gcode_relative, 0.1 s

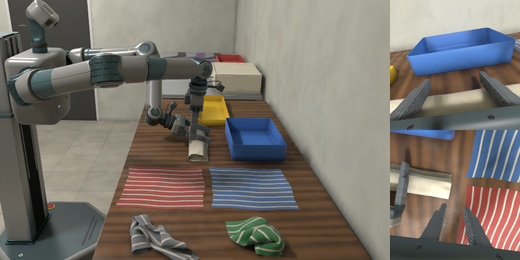R 711 -287 128, -9 0 -100, -1 -100 0, 40. L 786 -73 37, 94 -2 -33, -2 -100 0, 110. Base. Camera 689 -1604 676, 2 93 -37, 100 -1 2

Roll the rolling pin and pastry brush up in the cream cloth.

T2 G91 G1 X2.3 Y-0.2 Z-0.6
